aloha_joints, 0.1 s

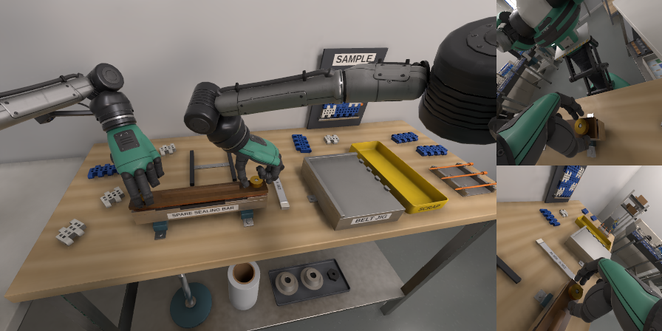R joints 115 20 -113 91 86 -105 145, 516 -122 949, 0 0 -100, 17 -98 0, 38, tips 15 20 124, 23 73 125, 7 74 126, -10 40 66, -21 39 60. L joints 100 25 -95 58 126 -106 -118, 517 130 948, 1 0 -100, 91 42 1, 38, tips 15 -20 124, 23 -73 125, 6 -73 125, -10 -41 66, -21 -39 60. Torso joints 235. Base. Head -12 31. Camera 147 -18 1298, 76 -17 -63, -20 -98 3
[1.737, 0.431, -1.664, 1.016, 2.195, -1.842, -2.061, 0.39, 0.015, -0.020, 0.124, 0.023, -0.073, 0.125, 0.006, -0.073, 0.125, -0.010, -0.041, 0.066, -0.021, -0.039, 0.060, 2.007, 0.354, -1.965, 1.583, 1.495, -1.831, 2.530, 0.40, 0.015, 0.020, 0.124, 0.023, 0.073, 0.125, 0.007, 0.074, 0.126, -0.010, 0.040, 0.066, -0.021, 0.039, 0.060, 0.235, 0.000, 0.000, 0.000, -0.202, 0.549]

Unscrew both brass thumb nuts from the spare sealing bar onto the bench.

[1.737, 0.432, -1.664, 1.015, 2.194, -1.843, -2.063, 0.39, 0.015, -0.020, 0.124, 0.023, -0.073, 0.125, 0.006, -0.073, 0.125, -0.010, -0.041, 0.067, -0.021, -0.039, 0.060, 2.006, 0.352, -1.964, 1.580, 1.495, -1.831, 2.528, 0.39, 0.015, 0.021, 0.124, 0.023, 0.073, 0.125, 0.007, 0.072, 0.126, -0.010, 0.041, 0.066, -0.021, 0.039, 0.060, 0.235, 0.000, 0.000, 0.000, -0.201, 0.549]
